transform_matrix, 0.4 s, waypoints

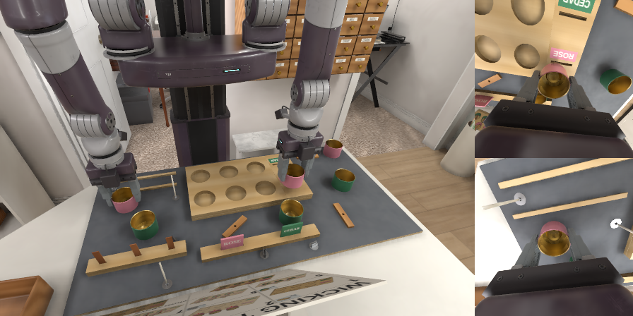R 311 -250 41, 0 0 -100, 0 100 0, 55. L 370 186 89, 0 0 -100, 0 100 0, 54. Base. Camera 796 -77 513, -76 20 -62, 24 97 1
right matrix: -1.000 -0.001 0.001 0.311 -0.001 1.000 0.000 -0.250 -0.001 0.000 -1.000 0.041; gripper: 0.055
left matrix: -1.000 -0.001 -0.001 0.370 -0.001 1.000 0.004 0.186 0.001 0.004 -1.000 0.089; gripper: 0.054
base: 0.000 0.000 0.000

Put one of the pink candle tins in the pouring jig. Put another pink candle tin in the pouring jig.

right matrix: -1.000 0.000 -0.001 0.310 0.000 1.000 0.000 -0.250 0.001 0.000 -1.000 0.042; gripper: 0.045
left matrix: -1.000 0.000 -0.001 0.343 0.000 1.000 0.001 0.125 0.001 0.001 -1.000 0.076; gripper: 0.044
